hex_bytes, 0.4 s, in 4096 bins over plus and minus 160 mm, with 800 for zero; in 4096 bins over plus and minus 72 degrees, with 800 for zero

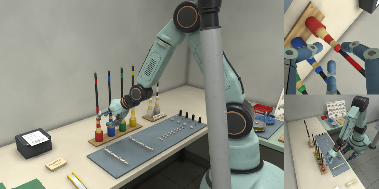R -170 475 1018, -67 64 36, -57 -77 31, 39, tips 0 -27 146, 24 14 147, -24 14 147. Base. Camera 603, 0 33 94, 100 -1 0

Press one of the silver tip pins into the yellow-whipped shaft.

7C97E27E88107F581FBDC80080D8067E87EB7FD8177F77FD800800800
